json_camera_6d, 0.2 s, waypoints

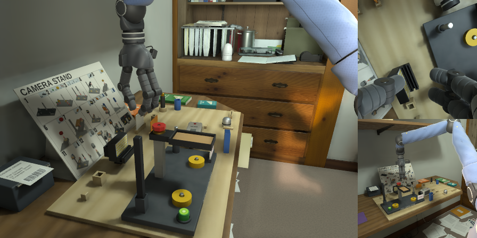R -116 -38 761, 2 93 36, 77 22 -60, 34, tips 0 -29 175, 15 27 177, -15 27 177. Base. Camera 461, 0 -92 -39
{"arm": {"position": [-0.116, -0.038, 0.761], "rotation": [0.640, -0.293, 0.710, 0.768, 0.218, -0.602], "gripper": 0.034, "thumb": [0.000, -0.029, 0.175], "index": [0.015, 0.027, 0.177], "middle": [-0.015, 0.027, 0.177]}, "base": [0.000, 0.000, 0.000]}

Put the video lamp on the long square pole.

{"arm": {"position": [-0.136, -0.024, 0.765], "rotation": [0.550, -0.316, 0.773, 0.835, 0.189, -0.516], "gripper": 0.040, "thumb": [0.000, -0.032, 0.177], "index": [0.015, 0.031, 0.178], "middle": [-0.015, 0.031, 0.178]}, "base": [0.000, 0.000, 0.000]}
